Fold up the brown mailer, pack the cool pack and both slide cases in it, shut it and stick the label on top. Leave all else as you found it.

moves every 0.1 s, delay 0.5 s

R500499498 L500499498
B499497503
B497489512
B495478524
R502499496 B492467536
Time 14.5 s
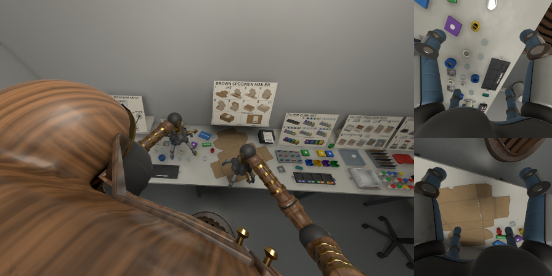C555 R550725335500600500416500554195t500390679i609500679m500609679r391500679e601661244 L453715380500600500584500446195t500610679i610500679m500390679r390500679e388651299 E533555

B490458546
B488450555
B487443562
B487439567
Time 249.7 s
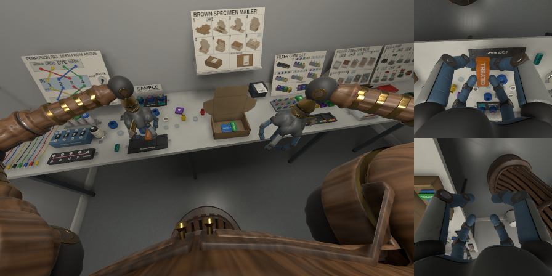C556 R574639339478597492442480421060t500460679i539500679m500540679r460500679e662556275 L419649358500600500440500420044t500532677i532499676m502468676r469501676e337582290 E492556

B488451498
B489455498
B490459498
B492464499
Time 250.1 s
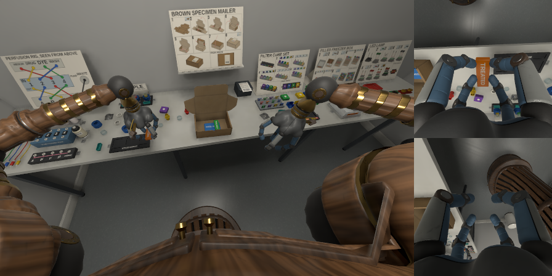C556 R574639339478597492442480421060t500460679i539500679m500540679r460500679e662556275 L419649358500600500440500420044t500532677i532499676m502468676r469501676e337582289 E492556

B493469499
B494474499
B495480499
B497486499
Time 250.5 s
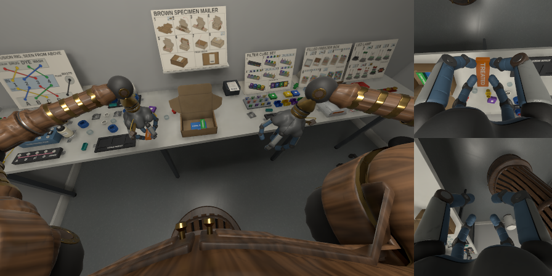C556 R574639339478597492442480421060t500460679i539500679m500540679r460500679e663556275 L419649358500600500440500420044t500532677i532499676m502468676r469501676e338582289 E492556

B498492499
hold
hold
hold
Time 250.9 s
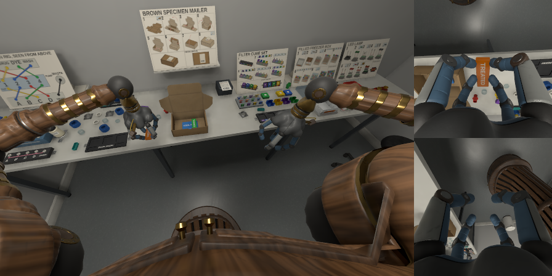C556 R573639339478597492442480421060t500460679i539500679m500540679r460500679e664556275 L419649358500600500440500420044t500532677i532499676m502468676r469501676e339582289 E492556

hold
hold
R494499508 L517499513
R486499519 L534500528
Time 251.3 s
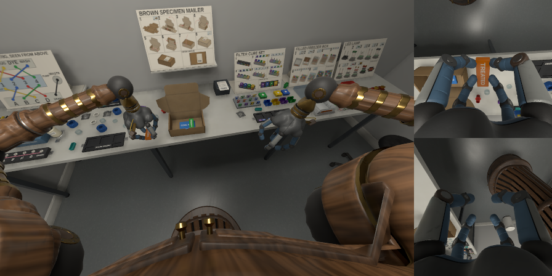C556 R573639339478597492442480421060t500460679i539500679m500540679r460500679e665556275 L419649358500600500440500420044t500532677i532499676m502468676r469501676e340582289 E492556

R483501525 L541503536500499500500
R484501524e490501533 L540504536e535500543
R484499522e490500530 L539504534e536498540
R484498520e489502529 L538505532e537500537
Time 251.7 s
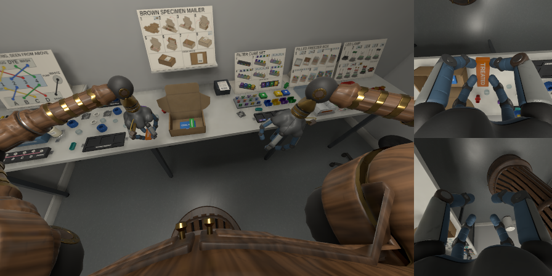C556 R574639339478597492442480421060t500460679i540500679m500540679r460500679e666556275 L420649359500600500440500420044t500532677i532499676m502468676r469501676e341582290 E492556

R484499520501499500500e488502529 L536508532502499500500
R484499522 L533510533
R483499523 L526512530
R483499522500500501500 L518515526501499500500
